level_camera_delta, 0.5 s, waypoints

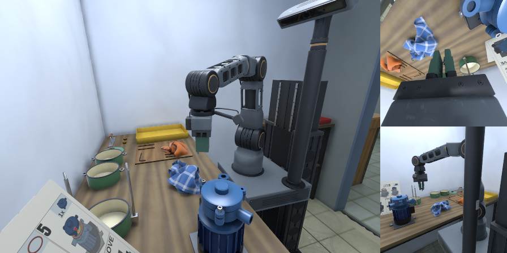R 33 216 479, 0 100 1, -15 1 -99, 9. Base. Camera 445, -1 30 95, 100 2 0

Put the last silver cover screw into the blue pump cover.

R559494391499466499497 B500500500
